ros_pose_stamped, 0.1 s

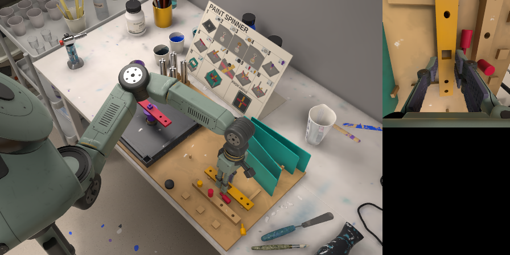R 635 -193 41, -14 -1 -99, -99 -8 14, 30. Camera 146 -634 1195, 37 48 -80, 78 -62 -1
pose: {position: {x: 0.6354, y: -0.1930, z: 0.0407}, orientation: {x: 0.733, y: -0.677, z: -0.048, w: 0.053}}
gripper: {position: 0.0298}

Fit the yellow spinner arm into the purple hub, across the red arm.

pose: {position: {x: 0.6354, y: -0.1930, z: 0.0477}, orientation: {x: 0.733, y: -0.677, z: -0.048, w: 0.053}}
gripper: {position: 0.0210}
